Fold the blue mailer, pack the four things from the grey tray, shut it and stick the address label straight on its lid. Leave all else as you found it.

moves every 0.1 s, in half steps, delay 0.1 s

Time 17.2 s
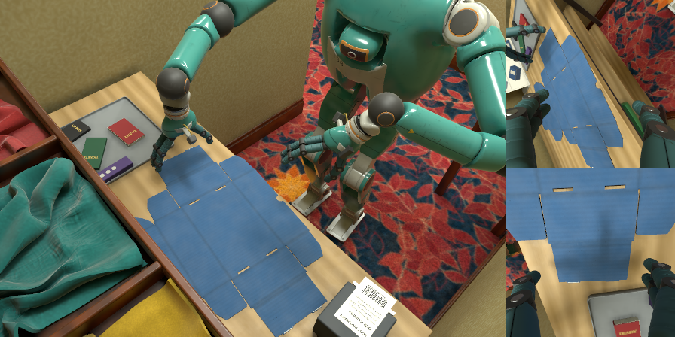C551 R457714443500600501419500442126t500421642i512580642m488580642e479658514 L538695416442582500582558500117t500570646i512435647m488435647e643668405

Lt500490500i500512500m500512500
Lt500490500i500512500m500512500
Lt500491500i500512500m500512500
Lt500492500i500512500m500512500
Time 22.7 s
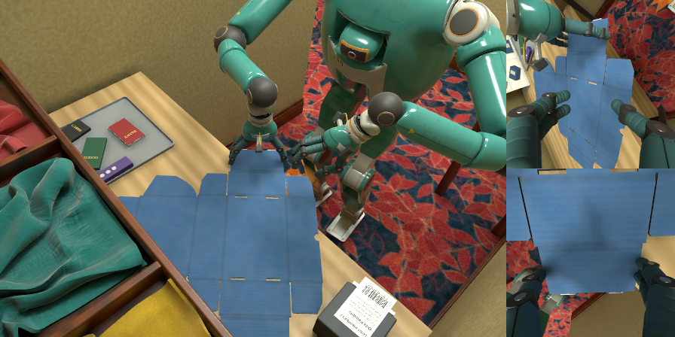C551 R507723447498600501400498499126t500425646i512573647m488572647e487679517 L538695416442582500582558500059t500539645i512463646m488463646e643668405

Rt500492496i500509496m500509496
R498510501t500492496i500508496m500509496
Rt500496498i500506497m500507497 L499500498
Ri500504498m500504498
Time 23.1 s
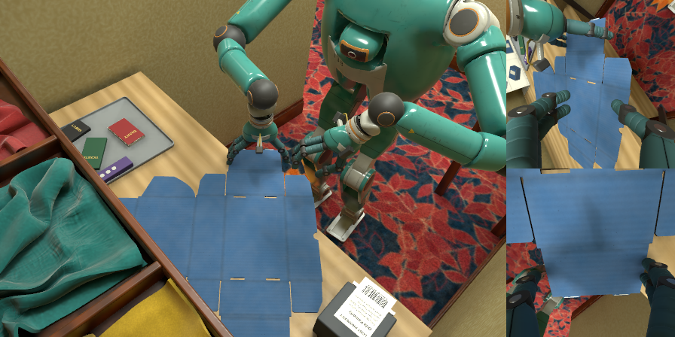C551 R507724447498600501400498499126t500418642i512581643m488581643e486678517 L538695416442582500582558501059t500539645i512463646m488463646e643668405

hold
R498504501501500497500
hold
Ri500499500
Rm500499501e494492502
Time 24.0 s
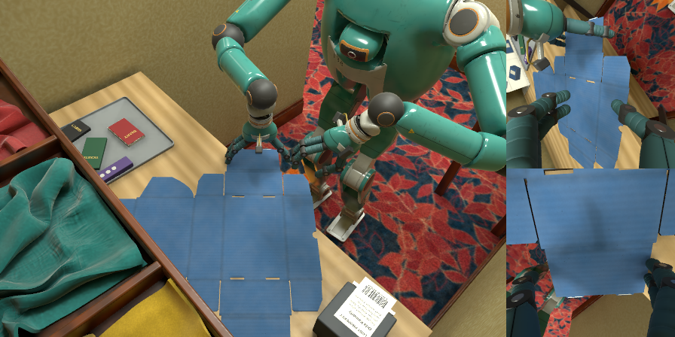C551 R507723448499600501400499499126t500417641i512583641m488584641e485676517 L538695416442582500582558500059t500539645i512463646m488463646e643668405

R499452498e477450491
R500474500e488472496
hold
hold
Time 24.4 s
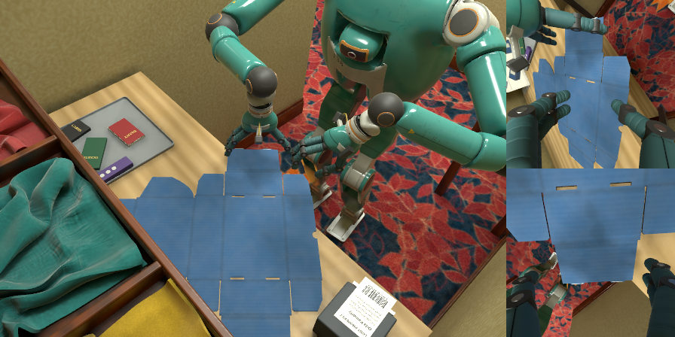C551 R507715447499600501400499499126t500417641i512582642m488582642e481668515 L538695416442582500582558501059t500539645i512463646m488463646e643668405

hold
R482492498490486514500t500509505i500491505m500491505 L517532486500498500500t500498500i500501500m500501500
R462486497480470528500t500513504i500487504m500486504 L536564471t500491499i500507500m500507500
R455484496478466532500t500513504i500487504m500486504 L543576467t500497500i500502500m500502500
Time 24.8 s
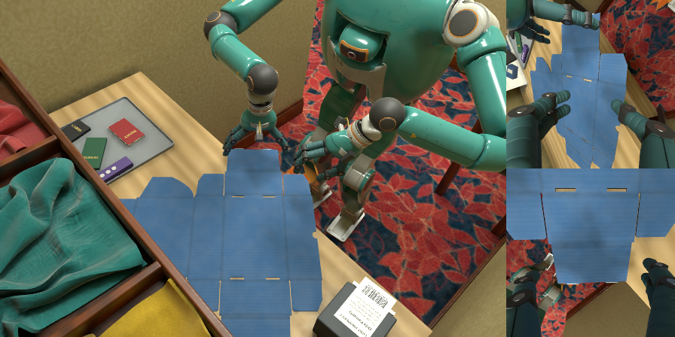C551 R504714447492600495401492492126t500421643i512579644m488579644e481667516 L540700414443582499582557501057t500538645i512463646m488463646e645669405

R453484498478466532500t500508501i500489501m500490501 L538572470t500489498i500509499m500509499
R452484496476466533500t500502500i500487500m500488500 L519566482t500502500i500499500m500499500
R452486496476464533500t500501500i500488500m500488500 L500558493
R452488496478466532500t500504500i500488500m500488500 L490552499
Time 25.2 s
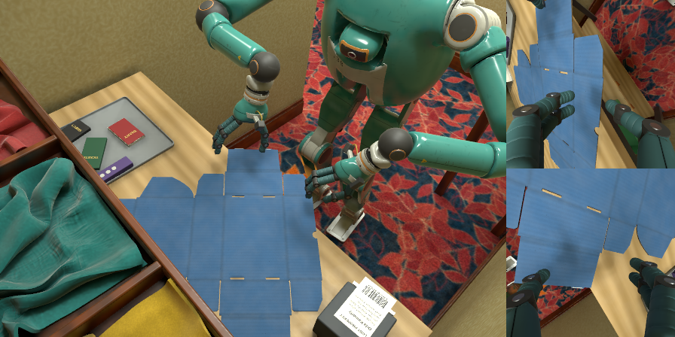C551 R493710446472592474411465470114t500431646i512562647m488562647e474664524 L547715409442582500582558501046t500531645i512469646m488469646e655673409

R452490496476466533500t500510500i500488500m500488500 L487546502t500503501
R452492496476466533500t500511500i500488500m500488500e475488560 L477532501
R452494496476466533500t500510500i500488500m500488500e477488563 L464516500
R450496497476466533500t500509500i500488500m500488500 L458508499
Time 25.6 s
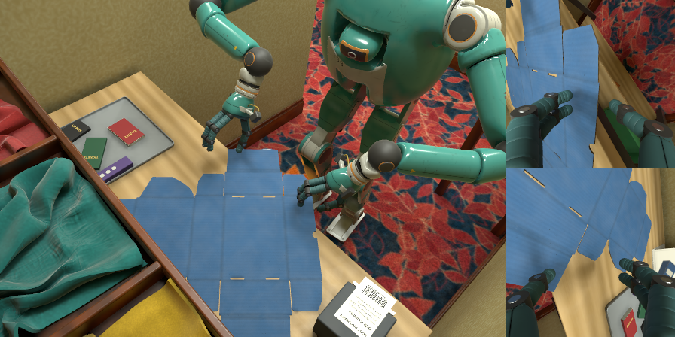C551 R482707444461577450433439458090t500441646i512548647m488548647e469661536 L542723409442582499582558501053t500536646i512466646m488466646e652678411

R453498498476466533500t500509499i500495500m500495500 L461502499
R452500496476464533500t500510499i500495500m500495500 L476478499
R452504496476464533500t500510500 L491454501
R453506498476466533500t500510500 L499440498498498501500
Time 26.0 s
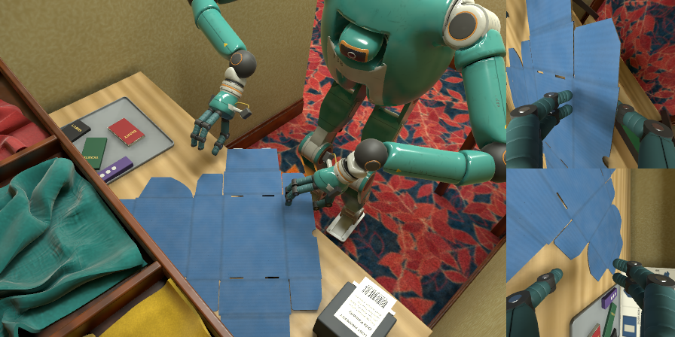C551 R472707443461557428463418456071t500452645i512539647m488539647e466661550 L536721409442582499582558501053t500536646i512466646m488466646e644680411

R453510498476466533500t500502501i500496500m500496500 L500440500
R452510496475466531500t500510499i500490499m500490499 L497440499
R453512495475466531500t500502500i500499500m500499500 L499444498t500499499
R458514494477466530500t500511498i500495499m500495499 L500446500
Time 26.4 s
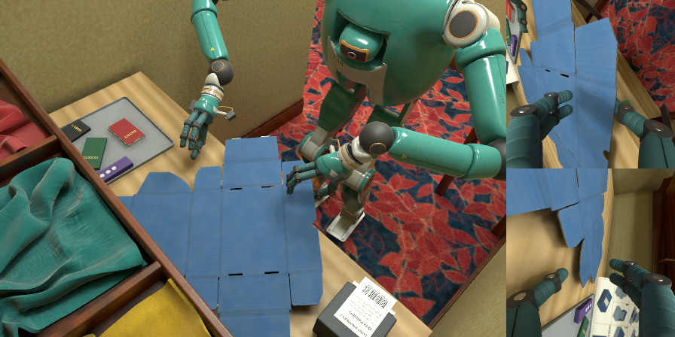C551 R461708441471534411495406466055t500461645i512533646m488533646e466665562 L535708409442581498581558501053t500536646i512466646m488466646e643675408

R464516493478468529500t500499500i500505500m500505500 L500450500
R473516499485478522500 L499448498t500499500
R486512504 L497444499
L498456501
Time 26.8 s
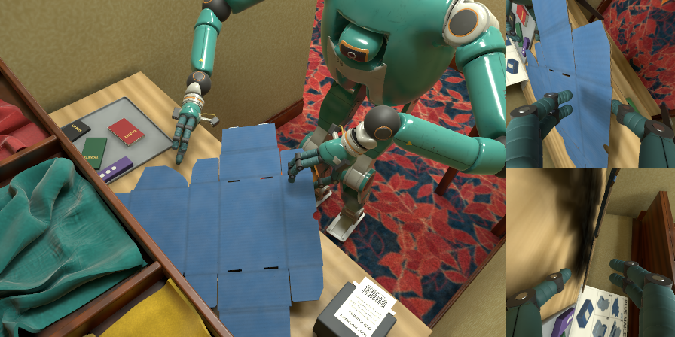C551 R455711441485519403517404478057t500462645i512536646m488536646e474681568 L535696409442581498581558502052t500536645i512466646m488466646e641669405

L500482500
hold
hold
R499498496
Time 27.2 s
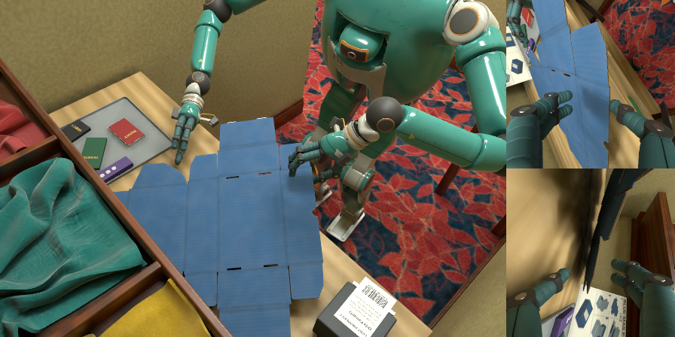C551 R455711441485519403518404479059t500461645i512537646m488537646e475682569 L535692409442582498581558502052t500535645i512466646m488466646e640667404

R500498471
R501500447
R503502436 Lt500500501
R502500434
